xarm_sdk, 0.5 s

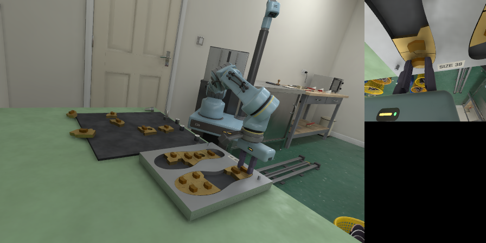R 736 219 44, 0 0 -100, -61 -79 0, 26. Camera 1356 172 336, -92 -25 -31, -31 94 17
arm.set_servo_cartesian([736.3, 219.4, 43.8, -179.8, 0.0, -37.5])
arm.set_gripper_position(301)

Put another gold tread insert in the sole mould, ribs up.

arm.set_servo_cartesian([736.3, 219.4, 43.8, -179.7, 0.0, -37.5])
arm.set_gripper_position(481)
